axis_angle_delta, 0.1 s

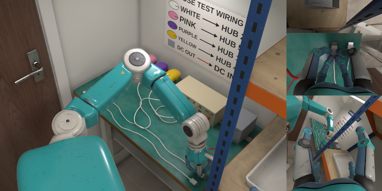R 339 -195 379, 20 97 -15, 97 -21 -9, 126, tips 0 -73 123, 72 0 123, 0 72 123, -72 0 123. L 458 138 17, 8 -18 -98, -39 -91 14, 11, tips 0 15 122, 16 0 122, 0 -9 122, -9 0 122. Base. Camera 31 -413 1011, 26 68 -68, 93 -37 0

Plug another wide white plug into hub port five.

right position: 0.0 0.0 0.0; rotation: -0.06 -1.00 -0.06 0.1
left position: -0.2 0.2 2.6; rotation: 0.00 -0.60 0.80 4.4; gripper: 0.0; thumb: 0.0 -0.3 -0.2; index: -0.7 0.0 -0.3; middle: 0.0 0.7 -0.4; ring: 0.6 0.0 -0.4
base: 0.0 0.0 0.0
